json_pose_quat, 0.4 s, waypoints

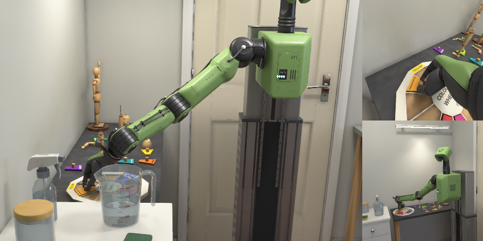R 393 -710 36, 26 -35 -90, -86 -50 -5, 8, tips 15 30 124, 16 62 126, 7 45 63, -10 43 55. Base. Camera 1797 -409 651, -97 1 -26, 0 100 2
{"arm": {"position": [0.393, -0.710, 0.036], "rotation": [0.090, 0.843, -0.490, 0.204], "gripper": 0.008, "thumb": [0.015, 0.030, 0.124], "index": [0.016, 0.062, 0.126], "middle": [0.007, 0.045, 0.063], "ring": [-0.010, 0.043, 0.055]}, "base": [0.000, 0.000, 0.000]}

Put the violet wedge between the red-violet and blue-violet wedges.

{"arm": {"position": [0.421, -0.751, 0.064], "rotation": [0.112, 0.885, -0.333, 0.305], "gripper": 0.021, "thumb": [0.015, 0.021, 0.124], "index": [0.015, 0.072, 0.125], "middle": [0.007, 0.043, 0.074], "ring": [-0.010, 0.041, 0.065]}, "base": [0.000, 0.000, 0.001]}
